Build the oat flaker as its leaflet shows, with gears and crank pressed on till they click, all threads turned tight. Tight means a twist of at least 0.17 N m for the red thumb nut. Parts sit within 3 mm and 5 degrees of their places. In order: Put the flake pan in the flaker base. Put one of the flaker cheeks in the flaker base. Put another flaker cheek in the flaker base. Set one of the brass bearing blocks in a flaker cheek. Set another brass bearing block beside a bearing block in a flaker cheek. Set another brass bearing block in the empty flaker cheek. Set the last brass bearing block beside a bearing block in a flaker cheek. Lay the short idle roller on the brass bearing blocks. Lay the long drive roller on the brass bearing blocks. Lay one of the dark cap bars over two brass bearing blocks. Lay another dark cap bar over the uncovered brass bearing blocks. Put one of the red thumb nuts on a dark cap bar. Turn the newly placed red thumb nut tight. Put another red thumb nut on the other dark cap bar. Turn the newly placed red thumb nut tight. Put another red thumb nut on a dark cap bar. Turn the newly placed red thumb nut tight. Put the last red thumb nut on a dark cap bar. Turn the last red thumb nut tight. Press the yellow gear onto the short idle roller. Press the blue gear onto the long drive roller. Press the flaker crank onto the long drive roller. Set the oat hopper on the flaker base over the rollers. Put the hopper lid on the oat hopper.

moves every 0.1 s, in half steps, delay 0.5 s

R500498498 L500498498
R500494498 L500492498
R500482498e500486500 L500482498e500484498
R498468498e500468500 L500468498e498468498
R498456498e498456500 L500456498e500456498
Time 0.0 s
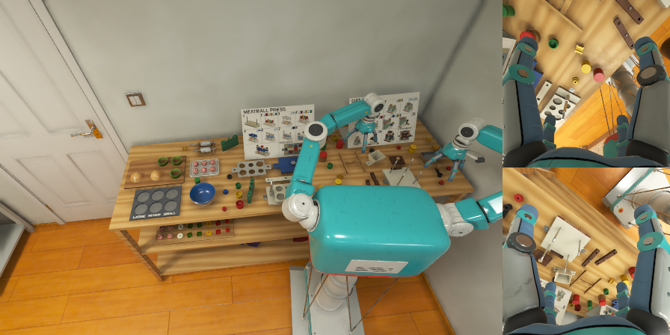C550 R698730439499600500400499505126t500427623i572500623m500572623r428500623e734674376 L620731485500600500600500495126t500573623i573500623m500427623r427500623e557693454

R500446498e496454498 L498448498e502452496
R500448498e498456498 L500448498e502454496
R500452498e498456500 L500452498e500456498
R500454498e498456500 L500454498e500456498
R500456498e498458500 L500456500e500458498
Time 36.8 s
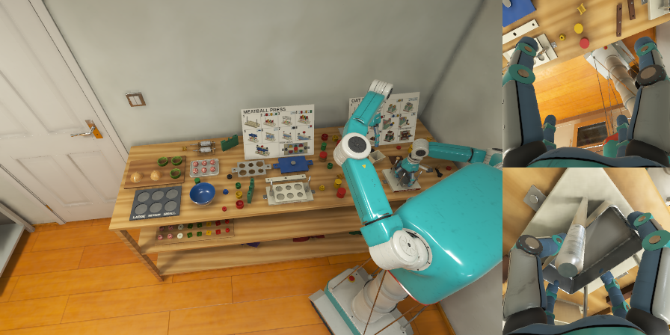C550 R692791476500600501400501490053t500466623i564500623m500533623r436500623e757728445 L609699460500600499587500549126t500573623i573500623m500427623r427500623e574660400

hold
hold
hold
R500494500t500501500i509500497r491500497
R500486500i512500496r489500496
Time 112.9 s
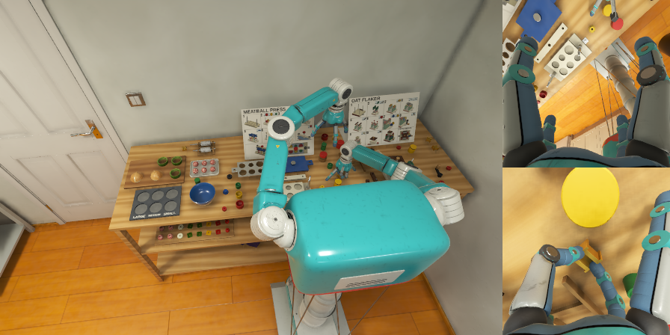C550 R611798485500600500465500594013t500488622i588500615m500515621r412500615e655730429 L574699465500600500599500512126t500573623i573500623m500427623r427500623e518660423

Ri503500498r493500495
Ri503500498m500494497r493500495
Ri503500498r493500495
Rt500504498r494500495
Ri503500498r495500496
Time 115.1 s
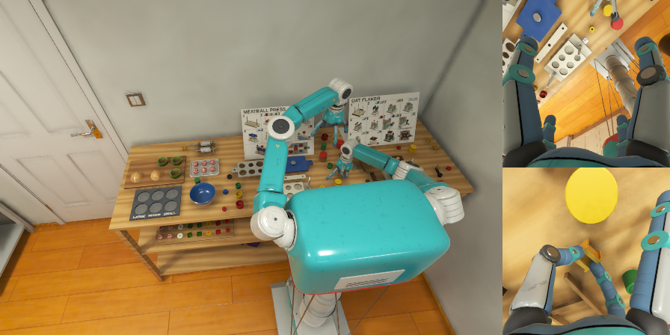C550 R612795485500600500465500594014t500488622i590500614m500515622r404500609e656729430 L574699465500600499599500512126t500573623i573500623m500427623r427500623e518660423

R581440465503564501500
R582442466503566501500
R585450470500566500500
R588460473498564501500e563482460
R592472480501564502500
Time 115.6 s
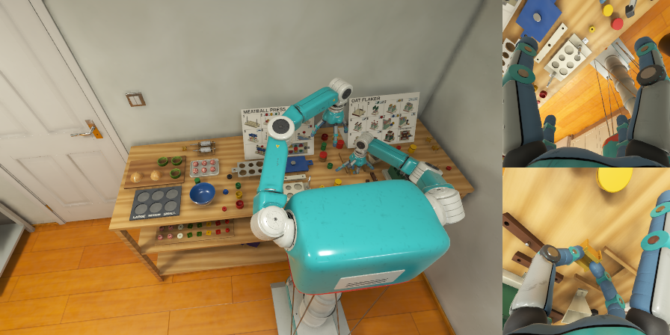C550 R626780479500600500505500600014t500488622i590500614m500515622r404500609e672727425 L574699465500600499599500512126t500573623i573500623m500427623r427500623e518660423

R597482489500564500500
R597492501500564500500
R594496515500564500500
R583500529500560500500
R570506540500554500500
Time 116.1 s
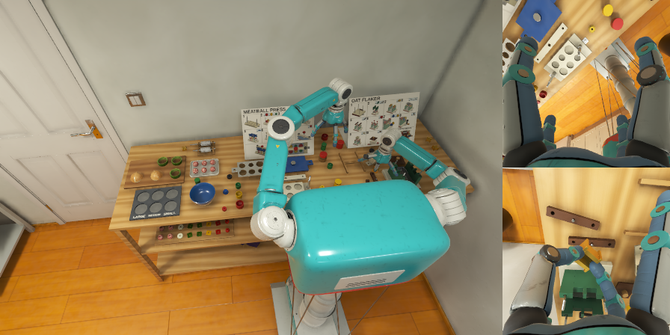C550 R649767471499600501562500579014t500488622i590500614m500515622r404500609e692724414 L574699465500600499599500512126t500573623i573500623m500427623r427500623e518660423

R551510540500544500500
R533516529500530500500
R516516516500516500500
R506512504
R502506499502500499500
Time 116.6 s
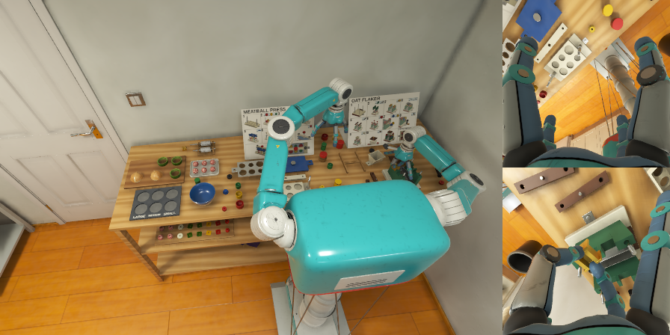C550 R674766475499600501595501531014t500488622i590500614m500515622r404500609e701721406 L574699465500600500599500512126t500573623i573500623m500427623r427500623e518660423

hold
hold
hold
R499500498509500501500
R501504497516498505500
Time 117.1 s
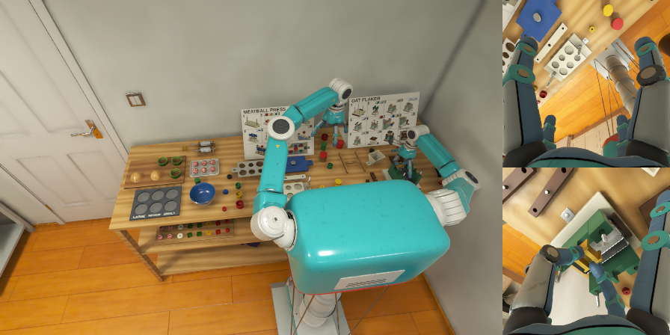C550 R681771481499600501599501511014t500488622i590500614m500515622r404500609e698722409 L574699465500600500599500512126t500573623i573500623m500427623r427500623e518660423

R503506495516498505500
R501508496516498503500
R499510498
R501510497503500501500
R502508499
R499504498
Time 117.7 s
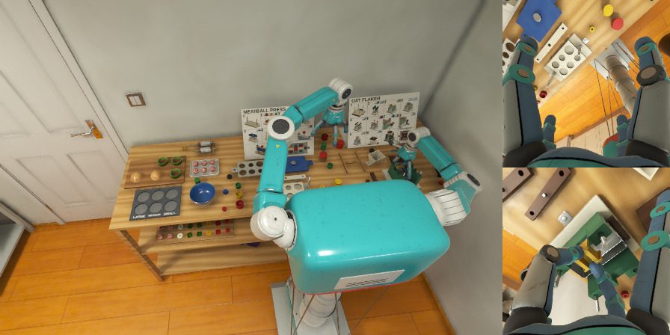C550 R681772481497600507599502512014t500488622i590500614m500515622r404500609e699723406 L574699465500600499599500512126t500573623i573500623m500427623r427500623e518660423

R499500496
R500498494
hold
R501500497
R501504502489500499500
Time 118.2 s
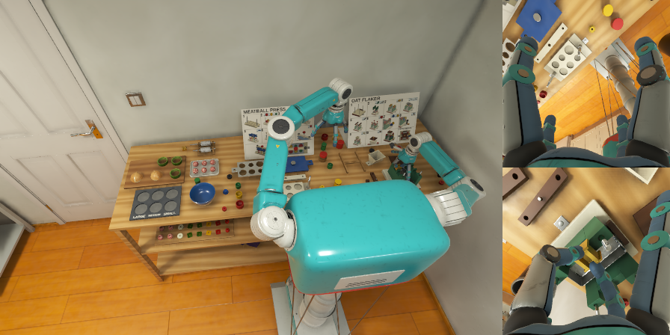C550 R681775481495599514599503513014t500488622i590500614m500515622r404500609e701725402 L574699465500600499599500512126t500573623i573500623m500427623r427500623e518660423

R499506503478500499500
R497506503480500498500
R498510501489500497500
R500508500495500497500
R499504498
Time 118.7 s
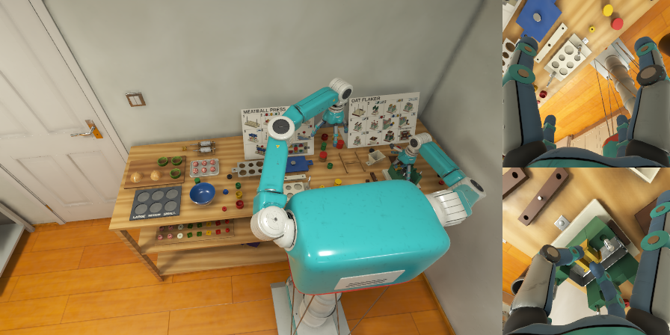C550 R681776480495599514599503513014t500488622i590500614m500515622r404500609e701725402 L574699465500600500599500512126t500573623i573500623m500427623r427500623e518660423

R497500499
hold
hold
hold
Rt500502499i501500499m500497499r499500499
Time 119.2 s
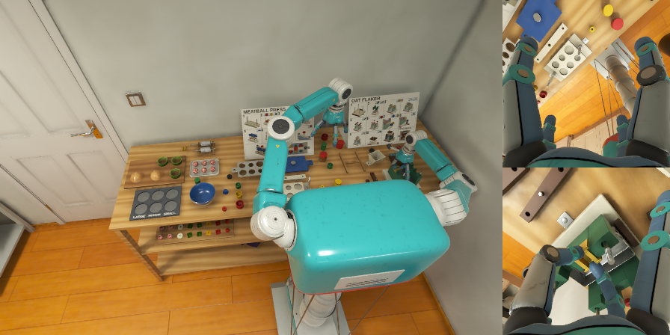C550 R681779481497600501599503512014t500488622i590500614m500515622r404500609e696725409 L574699465500600500599500512126t500573623i573500623m500427623r427500623e518660423

Rt500499500i501500500m500499500r501500500
Rt500498500m500502500r501500500
Rt500497500m500503500r500500501
Rt500496500m500504500
Rt500489500i502500499m500509500r500500501
Rt500486501i504500497m500510501r499500500
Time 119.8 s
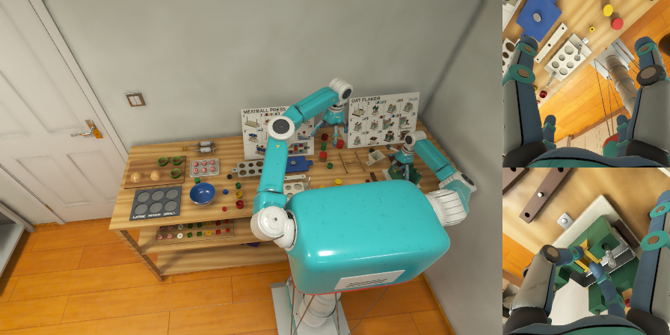C550 R681779481497600501599503512014t500488622i590500614m500515622r404500609e696725409 L574699465500600500599500512126t500573623i573500623m500427623r427500623e518660423

Ri505500496
Rt500495501m500504501
Ri503500497
Rt500501500
hold
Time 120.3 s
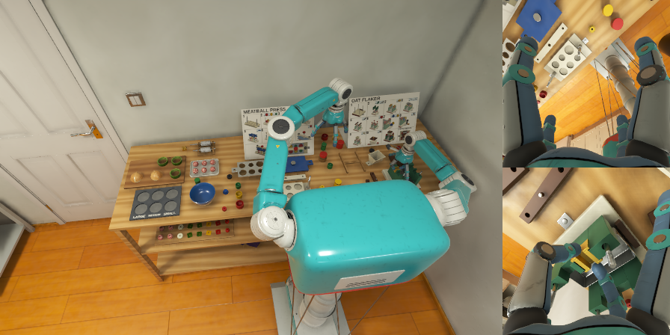C550 R681779481497600501599503512028t500480622i591500613m500521622r404500609e696725409 L574699465500600500599500512126t500573623i573500623m500427623r427500623e518660423

hold
hold
R501492497
R501486497
R499472498
R499456498
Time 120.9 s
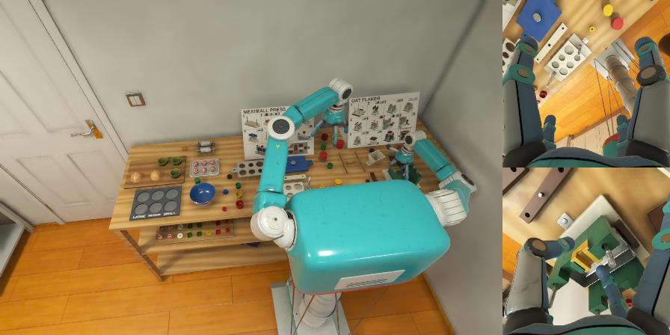C550 R681779481497600501599503512041t500473623i596500609m500527623r405500610e696725409 L574699465500600500599500512126t500573623i573500623m500427623r427500623e518660423

R499452498
R499458498
R499472498
R501486497
hold
hold
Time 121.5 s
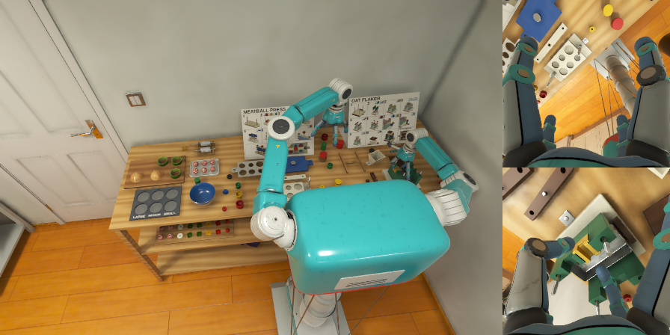C550 R681774481497600501599503512041t500473623i596500609m500527623r405500610e697723409 L574699465500600499599500512126t500573623i573500623m500427623r427500623e518660423

hold
R501492496
R505484490500502500500
R515474476500506500500
R523468461500510500500e535482467
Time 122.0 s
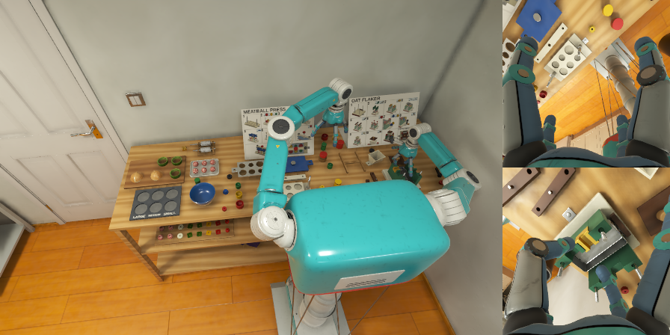C550 R681768481497600501599503512041t500473623i596500609m500527623r405500610e698721409 L574699465500600500599500512126t500573623i573500623m500427623r427500623e518660423

R532464445500514500500
R539464432499516498500
R544464429499516498500
R543464427499518498500
R543464427499518498500e544456430
R544464429497518499500e542438431
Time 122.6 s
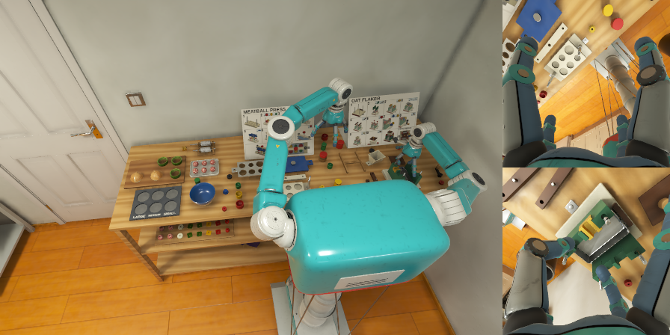C550 R684763476497600501600503508041t500473623i596500609m500527623r405500610e702719405 L574699465500600499599500512126t500573623i573500623m500427623r427500623e518660423

R539466434497516499500
R533472442499514498500
R526480458499510498500
R518486471500506500500
R508492485500504500500
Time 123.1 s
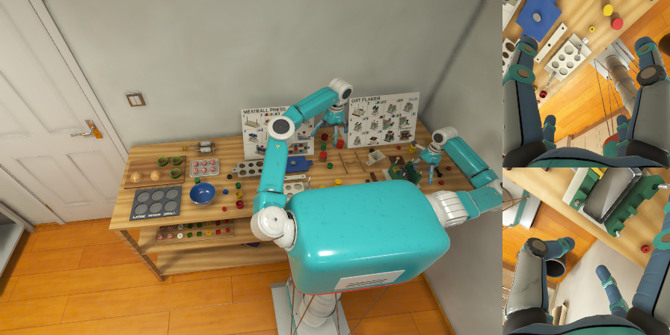C550 R695754457499600501600501492041t500473623i596500609m500527623r405500610e715711387 L574699465500600499599500512126t500573623i573500623m500427623r427500623e518660423

R503496495
hold
hold
hold
B500500503
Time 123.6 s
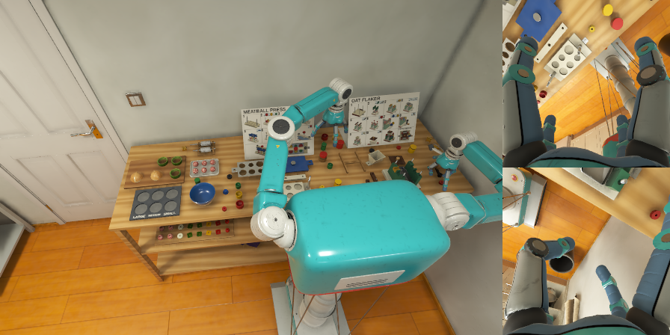C550 R703748443500600500598500481041t500473623i596500609m500527623r405500610e721701373 L574699465500600499599500512126t500573623i573500623m500427623r427500623e518660423

B499500508
B498500515
B498500521
R499496498 L498496494 B497501526
B496502531
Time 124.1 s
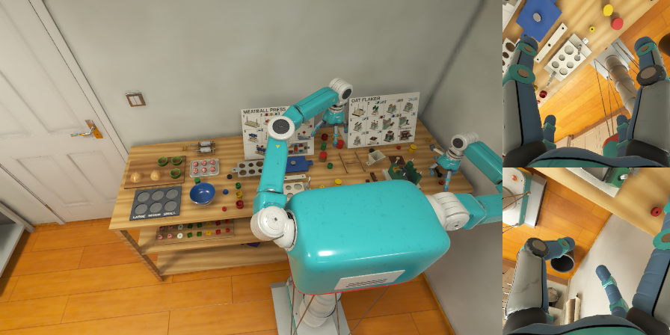C550 R703748443500600500598500480041t500473623i596500609m500527623r405500610e721700372 L574699465500600500599500512126t500573623i573500623m500427623r427500623e518660423

B496503537
L500498500 B495504542
R498498500 B494505547
B494506553
B494507559
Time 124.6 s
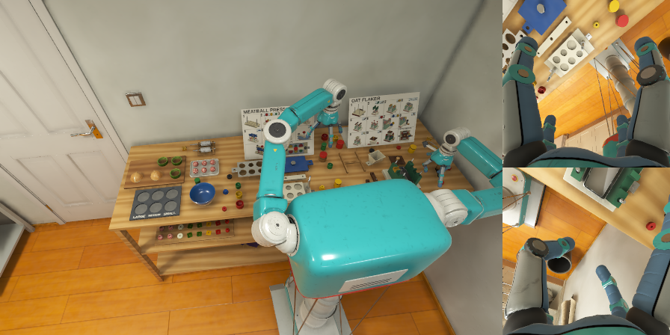C550 R697748450500600500599500487041t500473623i596500609m500527623r405500610e720700380 L567699464500600500598500518126t500573623i573500623m500427623r427500623e514660419

L498498500 B493508566
R498498502 B492509572
B492511577
L500498498 B493513583
L498498500 B493514589
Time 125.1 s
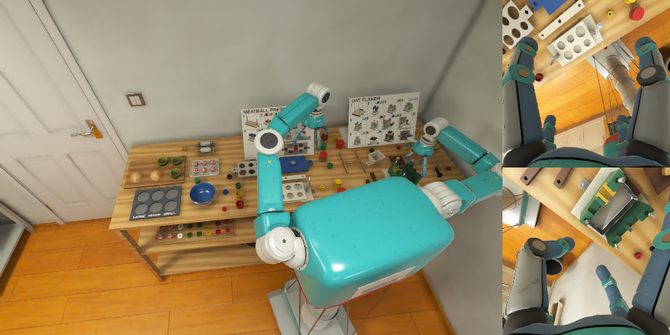C550 R682748465500600500600500502041t500473623i596500609m500527623r405500610e715700399 L551699458500600500594500533126t500573623i573500623m500427623r427500623e506660407

B493516594
R498498500500498500500 B493517599
L500498500 B493519599
B493521601
B493523603
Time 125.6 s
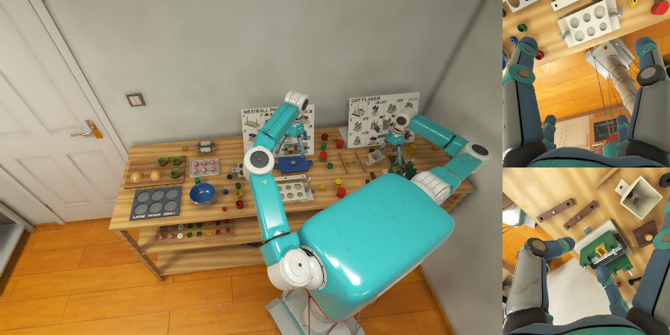C550 R655748483500600500597500525041t500473623i596500609m500527623r405500610e704700425 L529699446500600500584500554126t500573623i573500623m500427623r427500623e498660387

L498498499 B492525602
B492527603
B492529605
L498498499500498500500 B491532603
R498498499 B490534601
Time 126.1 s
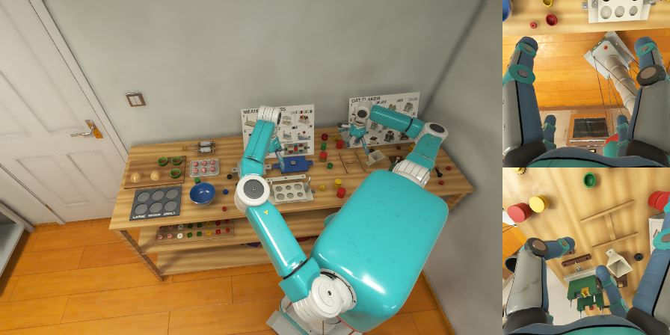C550 R614748498500600500585500553041t500473623i596500609m500527623r405500610e678700456 L505699425500600499565500576126t500573623i573500623m500427623r427500623e492660359

B491536604
B491539601
B490540594
B490542594
B490545594
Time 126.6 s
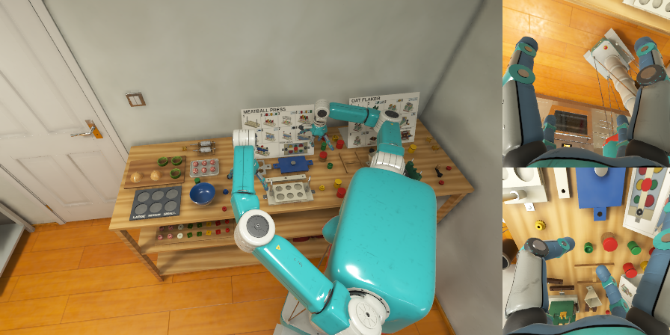C550 R568748500500600500565500576041t500473623i596500609m500527623r405500610e642700480 L486699397500600499537500593126t500573623i573500623m500427623r427500623e495660331

B490547583
R499498498 B490549580
B490551581
B491554569
B490555562
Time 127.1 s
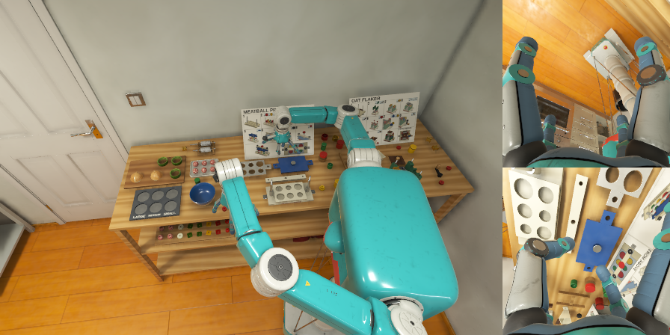C550 R522748488500600500537500593041t500473623i596500609m500527623r405500610e598700492 L477699365500600499506501600126t500573623i573500623m500427623r427500623e505660304

B491557561
B492558567
R504496499 B493560568
B496561565
B499562563
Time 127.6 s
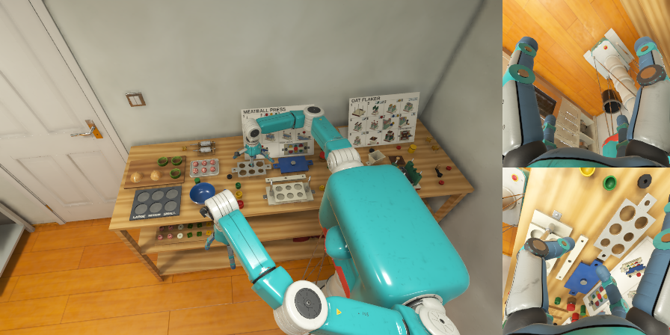C550 R490748468500600500514500599041t500473623i596500609m500527623r405500610e561700491 L475699338501600500482500598126t500573623i573500623m500427623r427500623e519660286

B502563550
R500498498 L498498498500502500500 B504564530
R502498502500502500500 L500498502 B505565511
B505566495
R506498506
